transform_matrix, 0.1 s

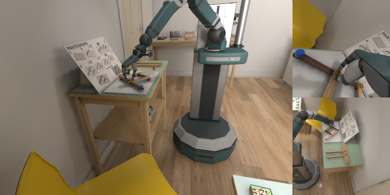R 456 -503 855, 3 -5 -100, 60 -80 6, 10, tips 17 29 124, 15 64 125, 7 44 71. Base. Camera 1284 -164 1174, -85 -25 -46, -25 97 -7
matrix: 0.798 0.601 0.035 0.456 0.602 -0.797 -0.050 -0.503 -0.002 0.061 -0.998 0.855; gripper: 0.010; thumb: 0.017 0.029 0.124; index: 0.015 0.064 0.125; middle: 0.007 0.044 0.071
base: 0.000 0.000 0.000

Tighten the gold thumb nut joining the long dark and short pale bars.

matrix: 0.799 0.601 0.034 0.456 0.602 -0.797 -0.051 -0.503 -0.003 0.061 -0.998 0.855; gripper: 0.009; thumb: 0.005 0.031 0.124; index: 0.026 0.062 0.125; middle: 0.006 0.044 0.071
